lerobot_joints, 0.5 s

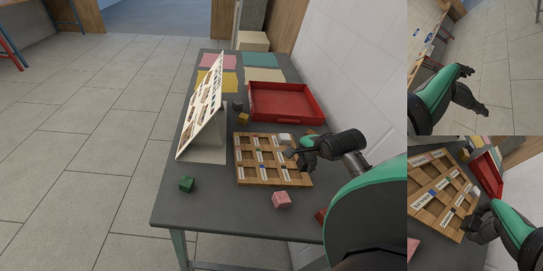R joints -29 25 35 128 16 -76 11, 295 -507 87, -13 -24 -96, 90 -44 -1, 34, tips 15 17 124, 24 66 126, 7 66 125, -10 43 56, -22 42 51. L joints 14 63 24 112 66 -95 9, 431 444 332, 0 0 -100, -100 0 0, 96, tips 15 12 123, 21 -106 124, 4 -106 125, -13 -107 122, -28 -104 102. Torso joints 331. Base. Head -25 42. Camera 96 -35 572, 64 -31 -70, -42 -91 2
{"right_j1.pos": -29.2, "right_j2.pos": 24.6, "right_j3.pos": 35.5, "right_j4.pos": 128.5, "right_j5.pos": 15.8, "right_j6.pos": -75.8, "right_j7.pos": 10.7, "right_grip.pos": 36, "right_thumb_x.pos": 14.6, "right_thumb_y.pos": 17.2, "right_thumb_z.pos": 124.4, "right_index_x.pos": 23.7, "right_index_y.pos": 66.1, "right_index_z.pos": 125.5, "right_middle_x.pos": 6.9, "right_middle_y.pos": 66.5, "right_middle_z.pos": 125.0, "right_ring_x.pos": -10.1, "right_ring_y.pos": 42.6, "right_ring_z.pos": 56.0, "right_little_x.pos": -21.8, "right_little_y.pos": 41.5, "right_little_z.pos": 51.2, "left_j1.pos": 14.1, "left_j2.pos": 62.5, "left_j3.pos": 23.6, "left_j4.pos": 112.1, "left_j5.pos": 65.5, "left_j6.pos": -95.1, "left_j7.pos": 9.3, "left_grip.pos": 100, "left_thumb_x.pos": 15.0, "left_thumb_y.pos": 12.0, "left_thumb_z.pos": 123.1, "left_index_x.pos": 21.1, "left_index_y.pos": -105.6, "left_index_z.pos": 124.2, "left_middle_x.pos": 4.0, "left_middle_y.pos": -106.2, "left_middle_z.pos": 125.3, "left_ring_x.pos": -12.6, "left_ring_y.pos": -106.9, "left_ring_z.pos": 121.5, "left_little_x.pos": -28.2, "left_little_y.pos": -104.4, "left_little_z.pos": 102.2, "t1.pos": 331.4, "forward.pos": 0.0, "left.pos": 0.0, "turn_left.pos": 0.0, "pan.pos": -25.0, "tilt.pos": 42.0}

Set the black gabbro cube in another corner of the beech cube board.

{"right_j1.pos": -28.3, "right_j2.pos": 22.7, "right_j3.pos": 30.8, "right_j4.pos": 125.1, "right_j5.pos": 11.0, "right_j6.pos": -72.0, "right_j7.pos": 13.0, "right_grip.pos": 20, "right_thumb_x.pos": 17.1, "right_thumb_y.pos": 46.7, "right_thumb_z.pos": 116.4, "right_index_x.pos": 21.7, "right_index_y.pos": 51.3, "right_index_z.pos": 121.2, "right_middle_x.pos": 5.9, "right_middle_y.pos": 52.7, "right_middle_z.pos": 119.0, "right_ring_x.pos": -10.2, "right_ring_y.pos": 42.8, "right_ring_z.pos": 55.6, "right_little_x.pos": -21.3, "right_little_y.pos": 41.1, "right_little_z.pos": 51.6, "left_j1.pos": 14.0, "left_j2.pos": 62.5, "left_j3.pos": 23.7, "left_j4.pos": 112.0, "left_j5.pos": 65.5, "left_j6.pos": -95.1, "left_j7.pos": 9.2, "left_grip.pos": 100, "left_thumb_x.pos": 15.0, "left_thumb_y.pos": 12.0, "left_thumb_z.pos": 123.1, "left_index_x.pos": 21.1, "left_index_y.pos": -105.6, "left_index_z.pos": 124.2, "left_middle_x.pos": 4.0, "left_middle_y.pos": -106.2, "left_middle_z.pos": 125.3, "left_ring_x.pos": -12.6, "left_ring_y.pos": -106.9, "left_ring_z.pos": 121.5, "left_little_x.pos": -28.2, "left_little_y.pos": -104.4, "left_little_z.pos": 102.2, "t1.pos": 331.4, "forward.pos": 0.0, "left.pos": 0.0, "turn_left.pos": 0.0, "pan.pos": -25.0, "tilt.pos": 42.0}
